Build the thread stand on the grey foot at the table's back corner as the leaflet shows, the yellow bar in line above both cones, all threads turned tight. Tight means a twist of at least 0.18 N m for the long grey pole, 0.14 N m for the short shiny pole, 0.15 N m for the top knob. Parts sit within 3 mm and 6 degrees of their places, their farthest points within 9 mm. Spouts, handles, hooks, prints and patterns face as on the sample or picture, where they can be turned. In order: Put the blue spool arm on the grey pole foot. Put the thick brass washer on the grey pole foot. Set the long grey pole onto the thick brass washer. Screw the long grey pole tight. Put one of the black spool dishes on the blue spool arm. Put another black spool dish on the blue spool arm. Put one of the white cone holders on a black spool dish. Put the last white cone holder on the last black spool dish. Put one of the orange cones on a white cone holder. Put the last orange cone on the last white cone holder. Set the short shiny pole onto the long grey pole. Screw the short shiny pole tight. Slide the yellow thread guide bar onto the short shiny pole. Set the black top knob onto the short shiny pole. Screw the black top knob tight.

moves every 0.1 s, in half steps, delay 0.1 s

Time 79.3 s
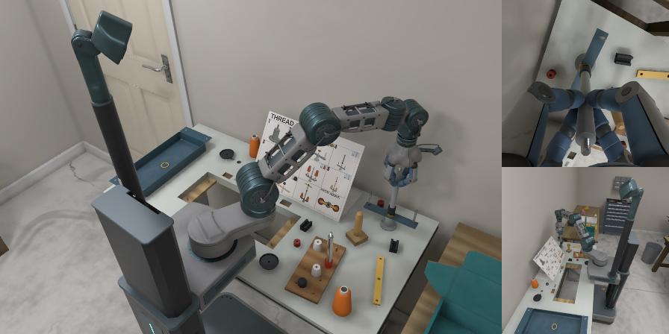C540 R607746513499600500412499453011t500485656i515500655m500515656r485500655e537674496

Rt500519488i471500479m501468477r529500480
Rt500520487i469500478m501467476r530500479
Rt500521486i468500476m501465474r532500477
Rt500511494i482500490m500481489r517500490
R500496500500496500500t500500501i501500500m500501500r499500500
R500496500500470500500t500498500i502500500m500502500r498500500
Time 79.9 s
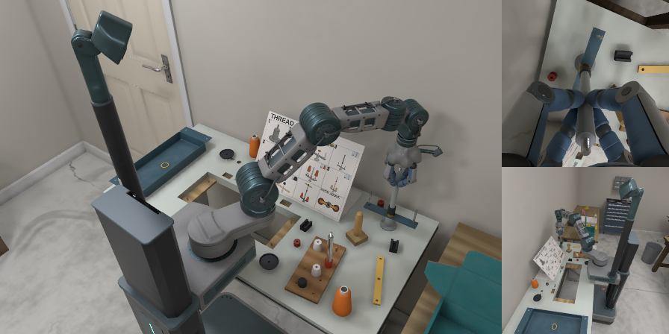C540 R607746513499600500411499454012t500485656i515500656m500516656r484500656e537674496

R500498500500426500500t500496500i504500500m500504500r496500500
R498500498500392500500
R498500500500380500500i502500500e502494482
R498500500500380500500t500499500i501500500m500502500
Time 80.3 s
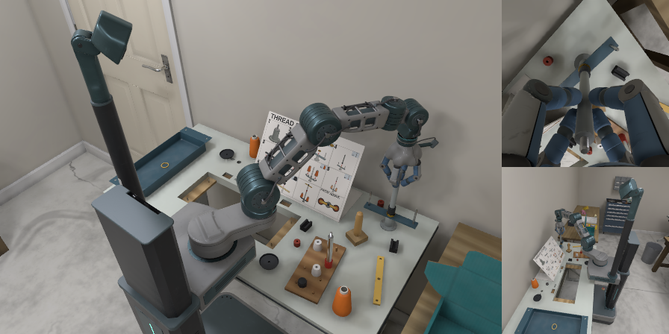C540 R607746513500600499461499408020t500480656i519500656m500520657r480500656e538673494

R498500500500380500500t500498501i502500501m500503501r498500501
R500500500500380500500t500497501i503500501r497500501
R500500500500380500500
R500500500502382500500i502500501r498500501
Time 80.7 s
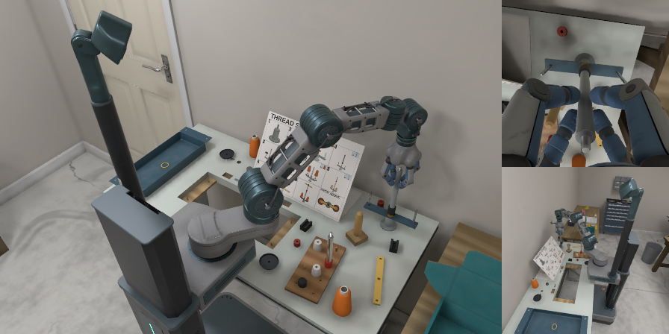C540 R607746512501600499535499406025t500478657i521500657m500522657r478500657e538672492

R500500500502382500500t500499500m500501500
R500500500500380500500
R500500500500380500500i501500500m500501500
R500500500500382500500
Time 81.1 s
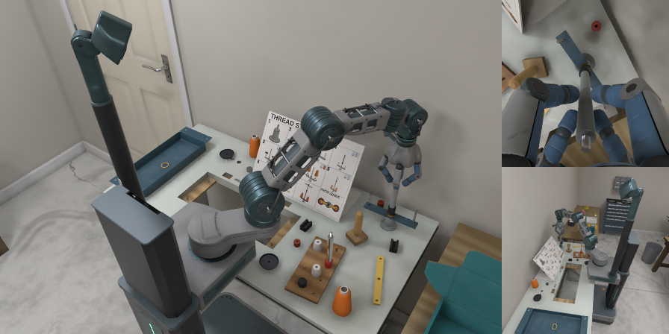C540 R607746513501600500597499477027t500477657i523500657m500523657r477500657e538672489

R500500500500382500500
R500500500500380500500e505508485
R500500500500380500500
R500500498500382500500
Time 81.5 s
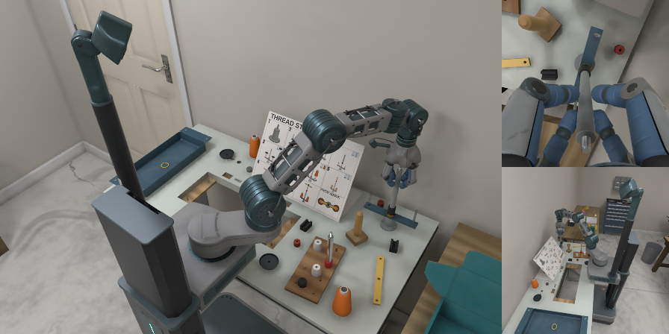C540 R607746512500600501580499560027t500477657i523500657m500523657r477500657e539674486

R500498500500382500500
R498500500498380500500
R500500500500380500500
R500500500500380500500
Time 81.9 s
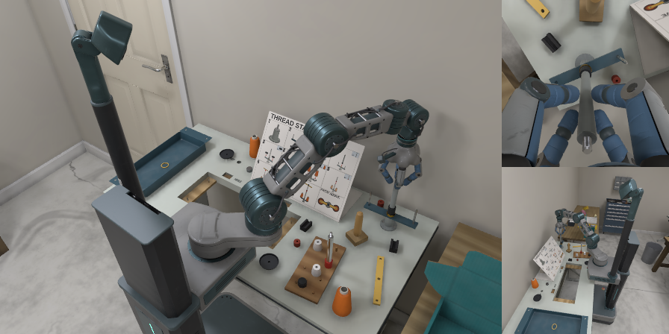C540 R607746512500600501516500599027t500477657i523500657m500523657r477500657e540675485

R500500500500382500500
R500500502500382500500e504514489
R500500502500380500500
R500500498500380500500
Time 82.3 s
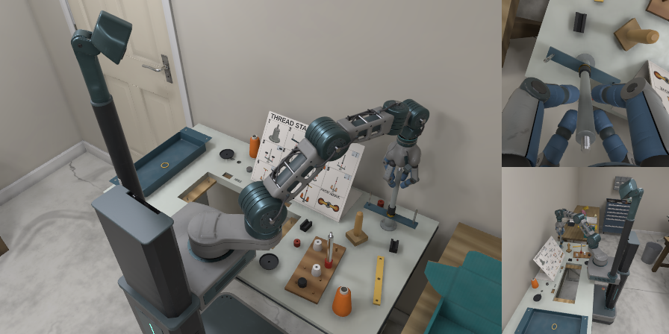C540 R607746513499600500427499568028t500477657i523500657m500523657r477500657e541678483

R500500500500380500500
R500500502500388500500
R500500500500404500500
R500500500500432500500
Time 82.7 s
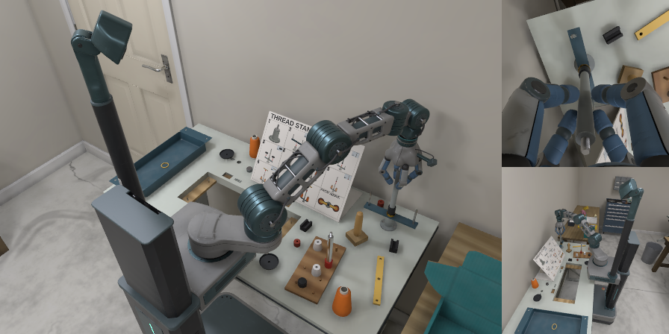C540 R607746513499600500400499495028t500477657i523500657m500523657r477500657e542679482

R500500500500466500500
hold
hold
R498500500500504500500t500504500i496500500m500495500r505500500
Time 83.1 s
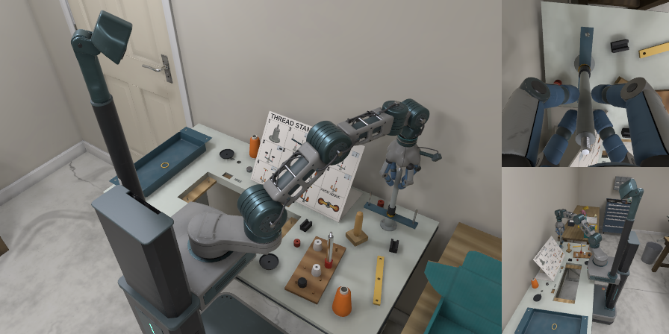C540 R607746513499600499402499480028t500477657i523500657m500523657r477500657e542680482

R498500500500506500500
R500500500500508500500t500504500i496500500m500495500r505500500
R500500500500518500500t500504500i495500500m500496500r504500500
R500500500500554500500t500503499i495500498m500495498r505500498
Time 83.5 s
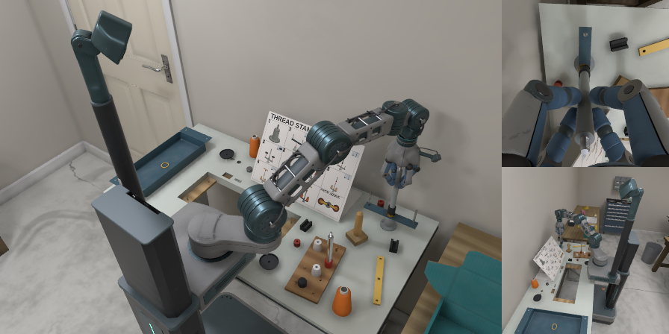C540 R607746513499600499401499487017t500482657i519500657m500518658r482500658e542679482

R500500498500594500500t500511494i483500491m500482490r518500490e498496498
R500498498500616498500t500519488i472500481m500470480r530500480
R500498498500620498500t500522486i468500477m500467476r535500475
R500496498500620500500t500522486i467500476m500466474r536500473
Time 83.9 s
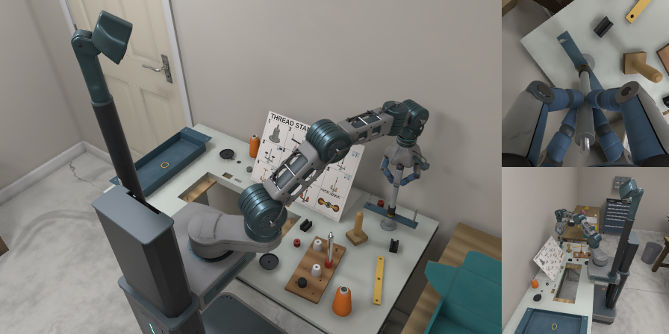C540 R606746513500600500420500559011t500484655i515500655m500515656r484500656e541677483

R500496498500620500500t500524484i465500473m500463471r538500470
R500496498500620500500i465500472m500463470r539500469
R500496498500620500500i464500472m500462470
R500496498500618500500t500525483i464500471m500462469r539500468
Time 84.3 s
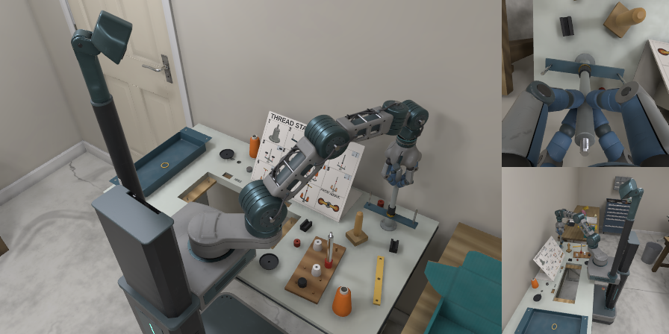C540 R607746513500600501494499600011t500485655i515500655m500515656r485500656e540675484

R498496498500618500500r540500468e495494503
R498494498500620500500
R498494498500620500500r540500467
R498494498500620500500i463500470m500461468
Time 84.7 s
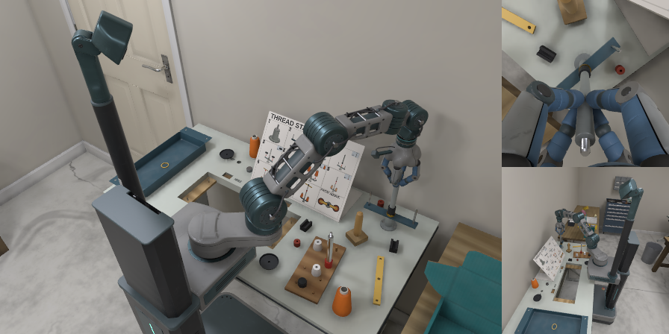C540 R607746513501600501572499569011t500485655i515500655m500515656r485500656e539674486

R498494498500620500500
R498494498500620500500
R498494498500620500500
R498494498500620500500
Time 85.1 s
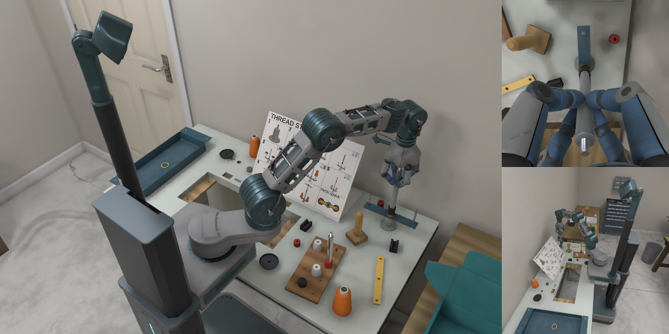C540 R607747513501600500599499489011t500485655i515500655m500514656r485500656e538673489

R498494498500618500500
R498494498500618500500e499500504
R498494498500620500500
R498494498502620500500
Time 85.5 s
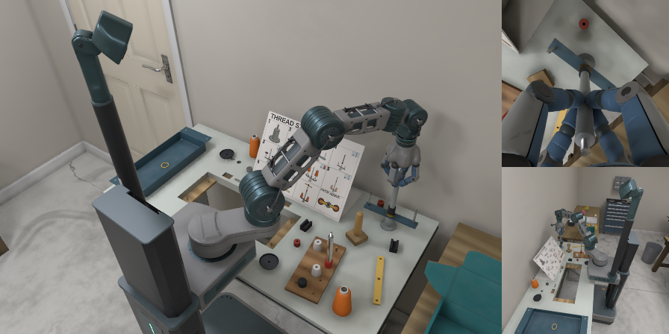C540 R607747513500600499556499417011t500485655i515500655m500514656r485500656e538673491

R498494498500620500500
R498494498500620500500
R498494498500620498500
R498494500500618498500
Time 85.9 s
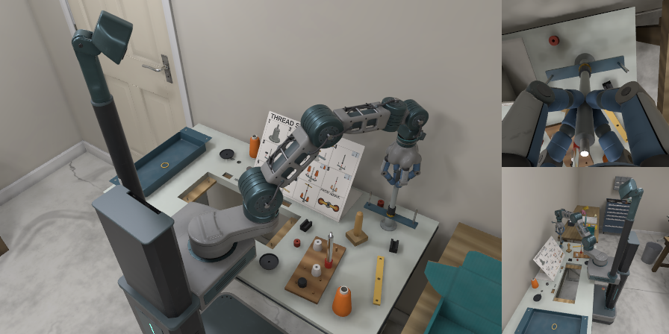C540 R607747513500600500472499404011t500485655i514500655m500514656r485500656e538673493

R498494500500616500500
R498494500500604500500
R498494500500586500500
R498494500500552500500
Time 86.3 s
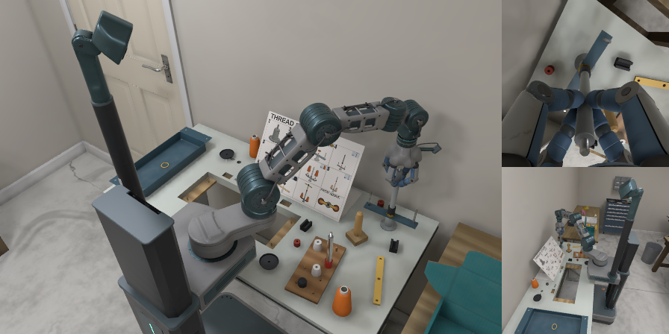C540 R607747513499600500418499443011t500485655i514500655m500514656r485500656e537673495

hold
Rt500523485i466500474m499464472r538500470
Rt500518489i472500481m499470479r532500477
Rt500521487i469500477m499467475r535500473
Rt500511494i483500490m500482489r520500488
R498494498500498500500t500501500i499500500m500499500r501500500
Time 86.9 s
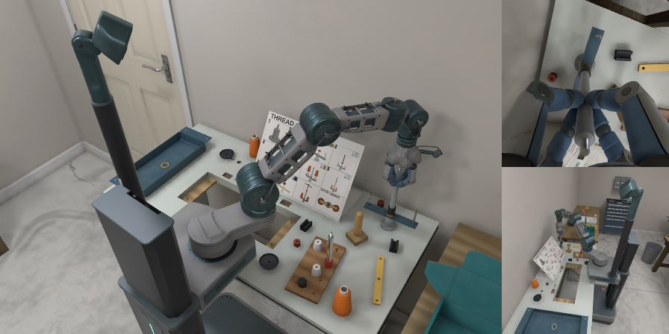C540 R607747513499600500410499456011t500484655i515500655m500515656r484500656e537673496

R498494498500472500500t500498500i502500500m500502500r498500500
R498494500500428500500t500497500i503500500m500503500r497500500
R498498500500398500500t500498499m500502499r498500499
R500500500500388500500
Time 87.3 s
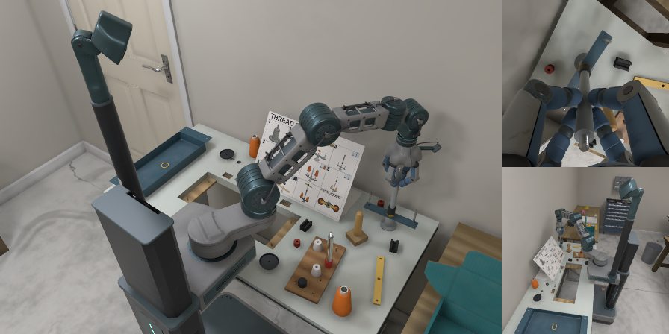C540 R606746512499600500438499422018t500481656i518500656m500518656r481500657e537673495

R500502500500386500500
R500500500500386500500t500501500e502496482
R500500500500386500500t500500501i501500500m500502500r498500500
R500500498500386500500i501500500
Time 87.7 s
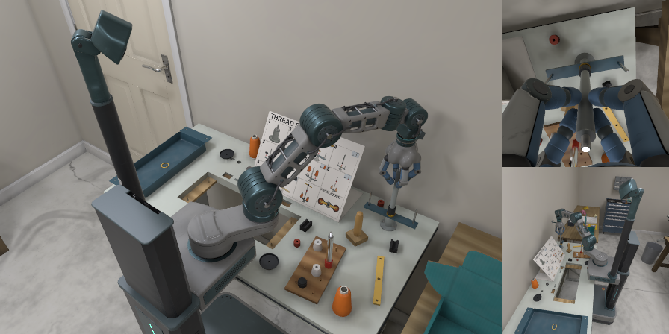C540 R607746512500600499516499401019t500481656i519500656m500519656r480500656e538672492

R500500500500386500500
R500498500502386500500
R500498500502386500500t500499500i501500501m500501501
R500500500500388500500i502500501m500502501r499500501
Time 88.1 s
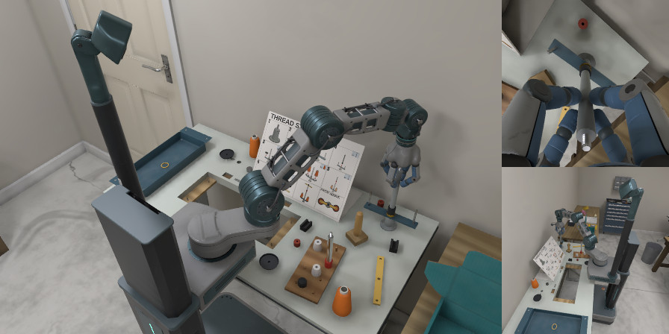C540 R607746512500600500578499437021t500480656i520500656m500520656r479500656e538672490

R500500500500388500500
R500500500500386500500t500498501
R500500500500386500500t500498501i502500501m500502501r499500501
R500500500500388500500t500498501r499500500
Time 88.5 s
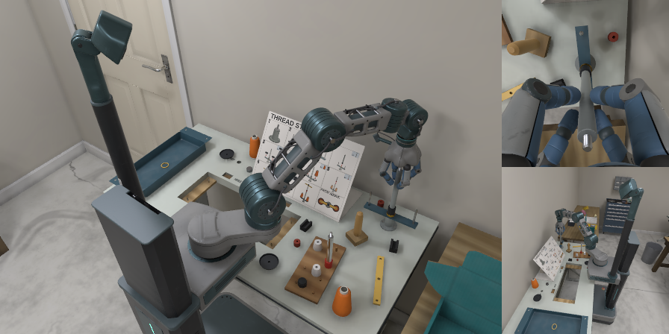C540 R607746512501600500597499525025t500478657i521500657m500522657r477500657e539673488

R500500500500388500500e505510485
R500500500500386500500t500499500i501500500
R498500498500386500500i501500500
R498500502500386500500
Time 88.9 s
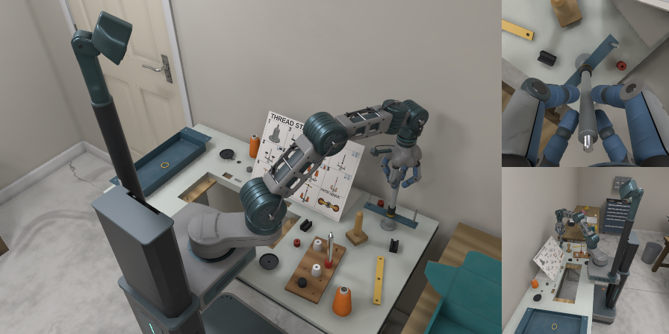C540 R607746512500600501556499583027t500477657i523500657m500523657r477500657e539674485

R500500500500394500500
R502500500500408500500
R500500500500434500500
R500498500500468500500
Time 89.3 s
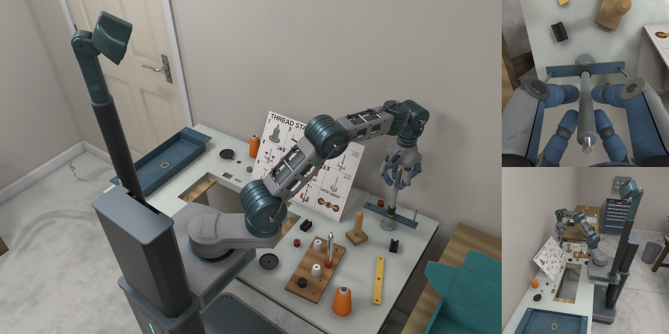C540 R607746512500600501483499599027t500477657i523500657m500523657r477500657e540676484

hold
R500500500
hold
Rt500505500i495500500m500495500r504500500
R500500500500502500500
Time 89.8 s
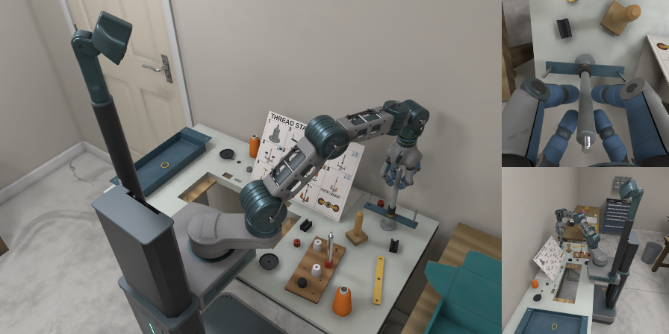C540 R607746512500600501479499598025t500478657i522500657m500522657r477500657e540676484

R500500500500506500500t500505500i495500500m500495500r504500500
R500500500500508500500t500505500i495500500m500495500r505500500
R498500500500516500500i496500500m500499500
R498500500500548500500t500501500i499500500m500498499r501500500
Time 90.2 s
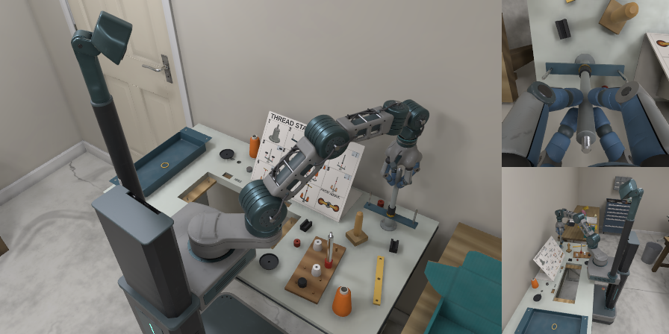C540 R606746512500600501486499599015t500484658i517500658m500518658r482500658e540675484

R500500500500582500500t500509495i486500492m500484491r514500492
R500500500500600500500t500517490i474500483m500471482r527500483e499496504
R500500500500604500500t500519488i471500480m500468479r530500480
R500498500500604500500t500520487i470500479m500467477r531500478
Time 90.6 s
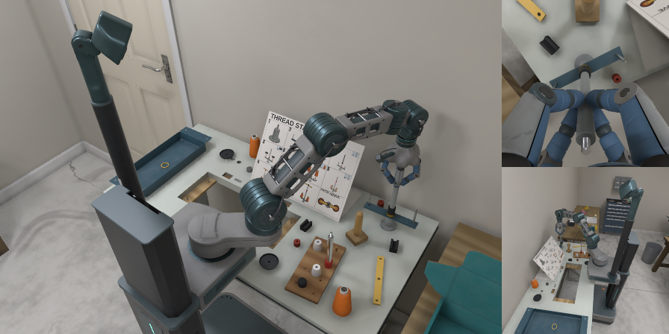C540 R606746513500600501542499591012t500486656i514500656m500517657r484500657e540674485

R500498500500604500500t500521486i467500476m500464474r534500475
R500498500500604500500t500522485i466500474m500462472r536500473
R500498498500602500500t500523484i464500472m500461470r537500471
R500498498500590500500i464500471m500460469r538500470
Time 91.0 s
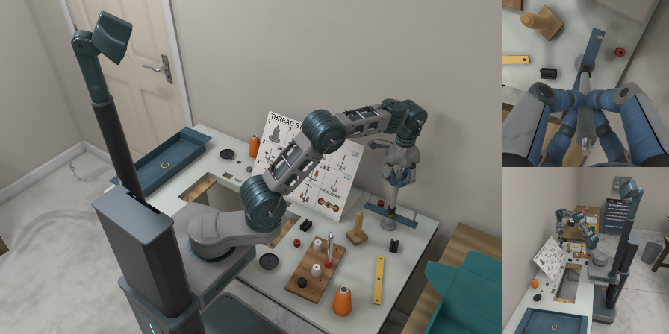C540 R606746513501600501596499529011t500486656i514500656m500516657r484500656e538673487

R500498498500578500500t500524483i463500470m500460468
R500498498500564500500t500525483i462500469m500459467r539500468
R500498498500552502500t500526482i461500468m500458466r540500467
R500498498500548502500e502502498
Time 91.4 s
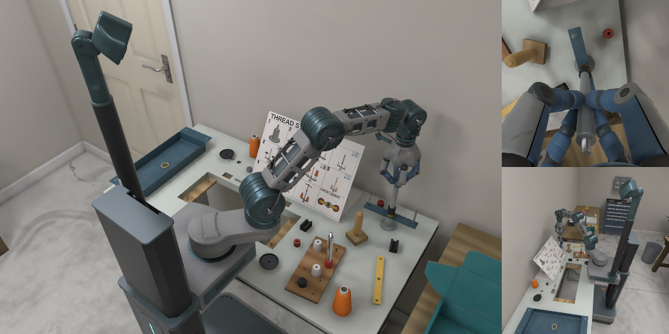C540 R606746513501600500599499485011t500486655i514500656m500516657r484500656e538672489

R501498496500546500500
R499498496500546500500
R499498496500546500500
R499498496500546500500
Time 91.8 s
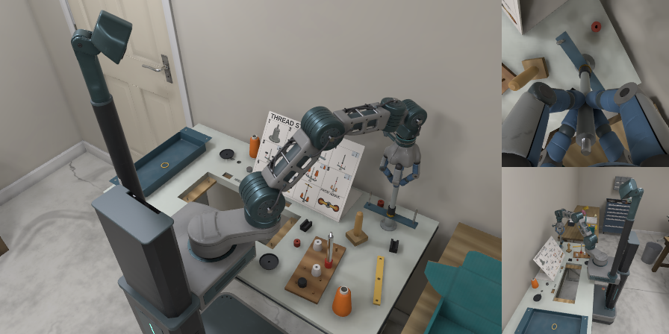C540 R607746513501600500586499449011t500486655i514500656m500516657r484500656e538672490

R499498496500548500500
R499498496500548502500
R499498496500546502500
R499498496500546500500
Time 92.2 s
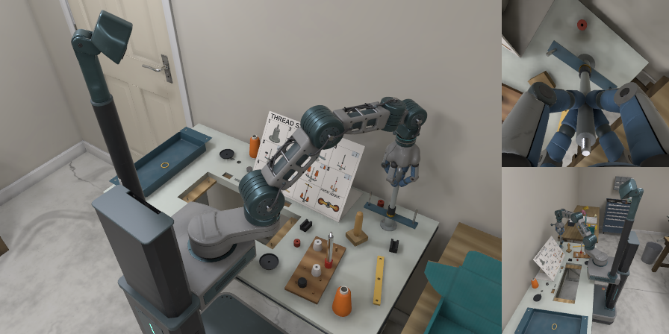C540 R607746513500600499564499423011t500486655i514500656m500516657r484500656e538672491

R499498496500546500500
R497498495502546500500
R497498495502548500500
R497498495500548500500
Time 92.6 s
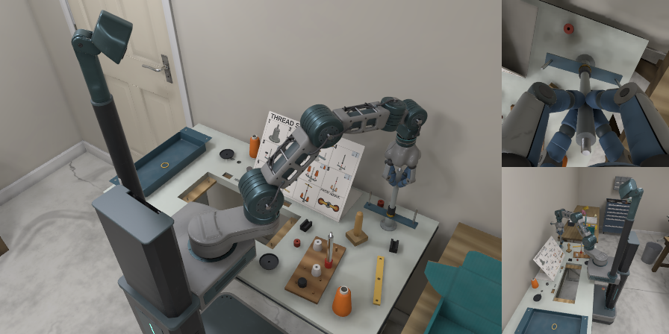C540 R607746513501600500534500406011t500486655i514500656m500516657r484500656e538672492

R497498497500548502500
R497498497500548502500
R497498497500544500500
R497498497500534500500
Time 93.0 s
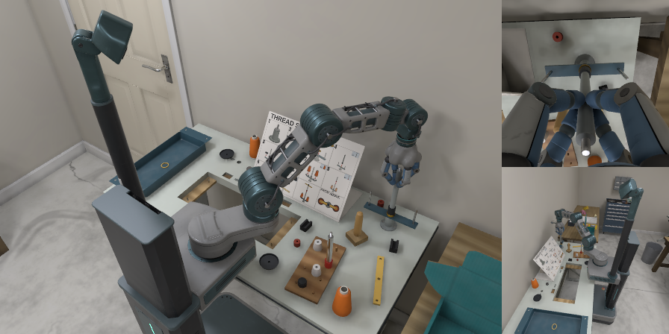C540 R607746513501600499502499400011t500486655i514500656m500516657r484500656e537672493

R497498497500524500500
R497498497500518502500
R497498497500514502500
R497498497502514500500
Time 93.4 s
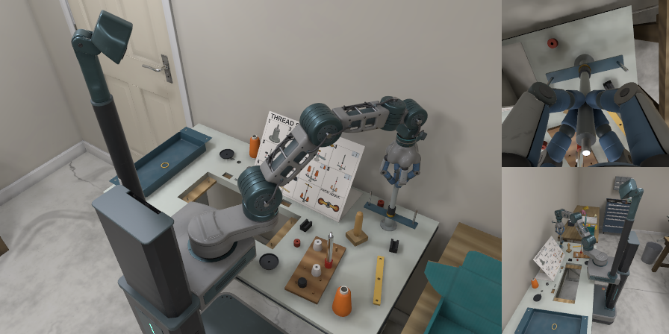C540 R607746513500600499488499401011t500486655i514500656m500516657r484500656e537672494

R497498497502518500500
R497498497500528500500
R497498497500538500500
R497498497500544500500
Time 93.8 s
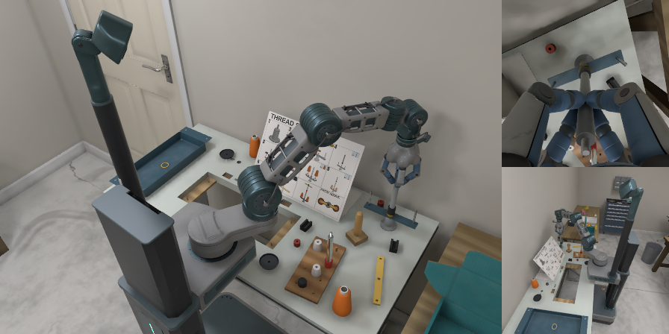C540 R607746513501600499467500406011t500486655i514500656m500516657r484500656e537672494

R497498497500546502500
R497498497500548502500
R497498497500548500500
R496498499500548500500t500525483i461501468m499458465r540501466
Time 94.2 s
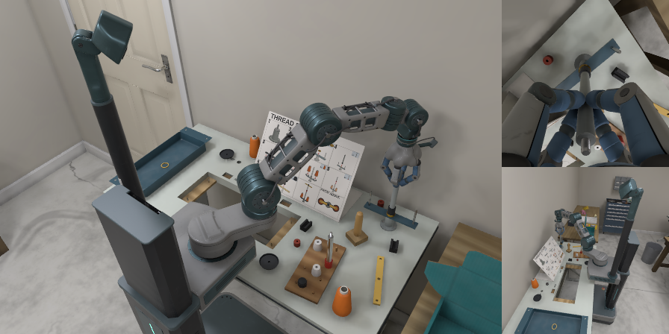C540 R607746513500600499437499422011t500486655i514500656m500516657r484500656e537673495

R496498499500544500500e499498496
R496498499500534500500
R496498499502524500500
R498498500500498500500
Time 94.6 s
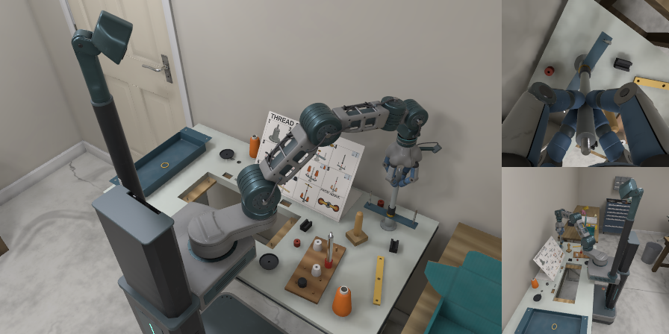C540 R607746513500600499420500440011t500486656i514500656m500516656r484500656e537673495

hold
hold
hold
hold
R498498500500506500500
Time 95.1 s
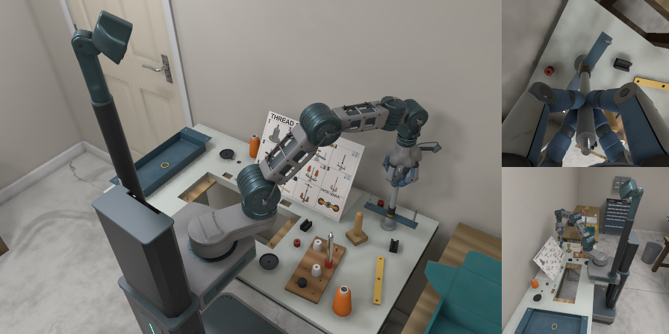C540 R607746513500600499423499437011t500486656i514500656m500516656r484500656e537673495

R498498500500514500500i461501468m499458465r541501466
R498498500500512500500i461501468m499458465r541501466
Ri461501468m499458465r541501466
Ri461501468m499458465r541501466
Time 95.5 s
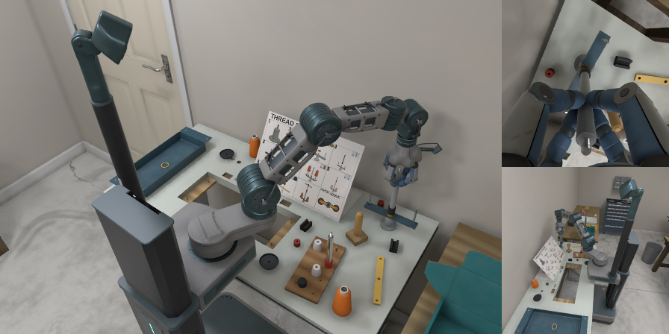C540 R607746513500600499419499441011t500486656i514500656m500516656r484500656e537673495

Ri461501468m499458465r541501466
Ri461501468m499458465r541501466
Rt500513493i478501487m499476486r523501486
Rt500499500i501500500m500499500r501500500
R498496500t500498500i502500500m500502500r498500500
Rt500496500i504500500m500504500r496500500
R500486500t500490500i511500500m500511500r490500500
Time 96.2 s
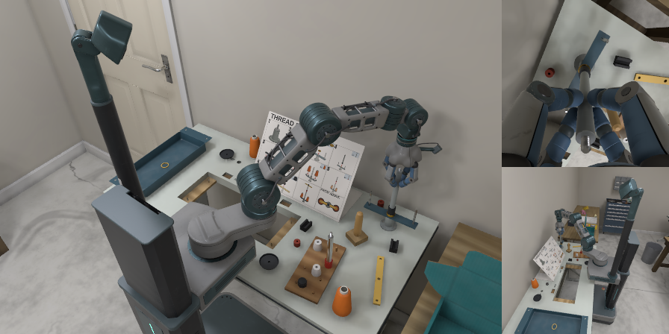C540 R607746513500600499419499442017t500482656i517500657m500518657r481500657e537673495

R500466502t500475500i525500500m500523500r476500500
R500450502t500468501i532500501m500531501r469500501
R500444500t500477501m500524500r476500500
R500442498r487500500
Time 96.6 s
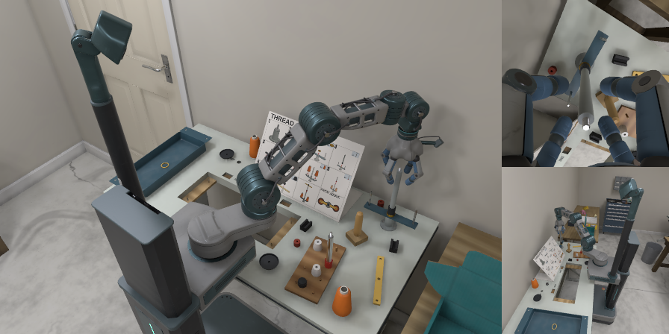C540 R607737513500600499419499442075t500452657i546500658m500546658r453500658e537672495

R503448505502500500500t500497500e516512481
R503460507e529522441
R497474497500498500500e524520434
R496472491
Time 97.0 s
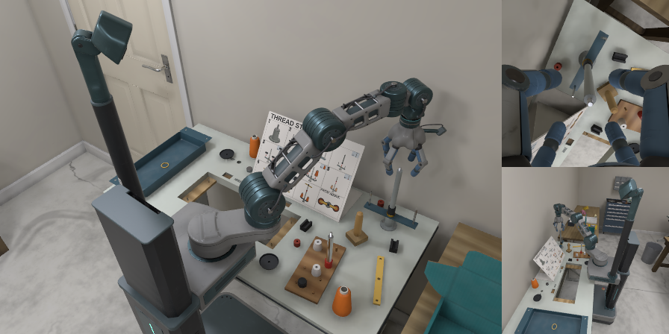C540 R607728513500600499419500442083t500449657i551500658m500551657r449500657e541675486

R495478505
R494480511
R498476502500500500500
R497472503500498498500
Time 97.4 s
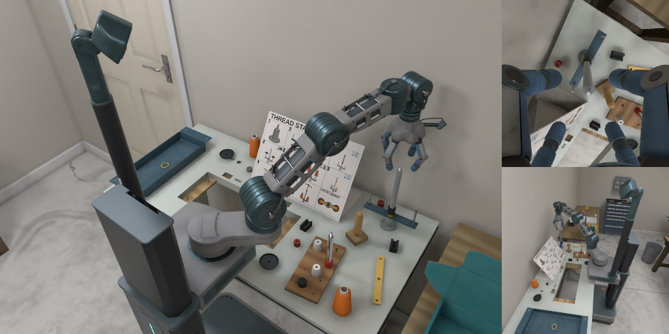C540 R606723514500600500419500441084t500449657i551500658m500551657r449500657e541676487

R482458527502492492500
R469446542504490489500
R467456540504490489500
R477476532504492491500e454460513
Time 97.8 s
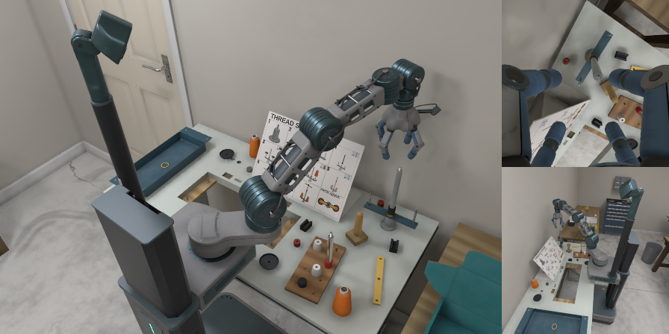C540 R601713521507600502423507436084t500449657i551500658m500551657r449500657e535670488

R480488526504494491500e442454531
R473488529504494491500e438460544
R471486529504494493500e441474545
R471486529504494491500e437480548
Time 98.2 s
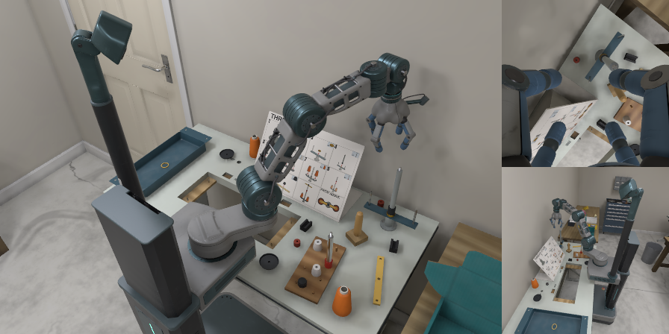C540 R596711527513599506427514433084t500449657i551500658m500551657r449500657e523662496

R461488539507490485500e418478550
R446486550508486481500e403474543
R437490556508484479500e392470526
R433498557509482477500
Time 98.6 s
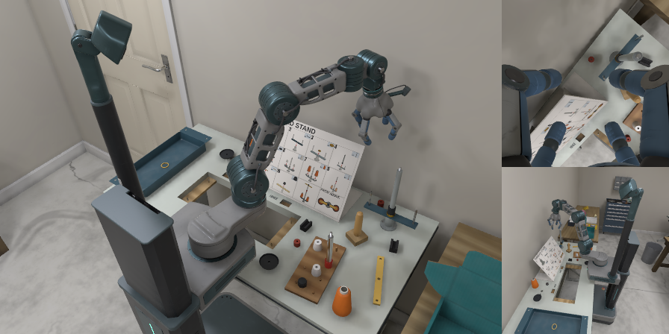C540 R587709537525596514436526428084t500449657i551500658m500551657r449500657e504657504

R424504562511480478500
R417506564511478478500
R416512560510476480500
R415518556510474480500
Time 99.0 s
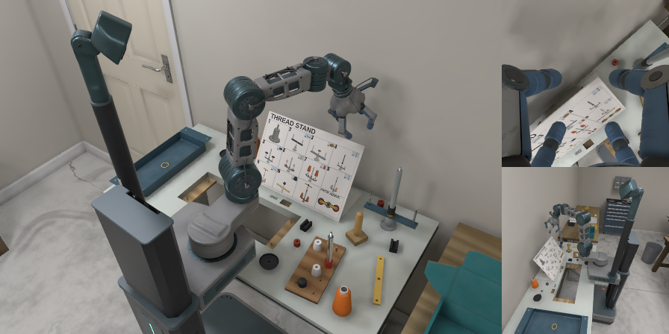C540 R570710550537589526454542422084t500449657i551500658m500551657r449500657e481653504

R410522557510472482500
R409524554508470483500
R409526554505470487500
R407530552504470489500
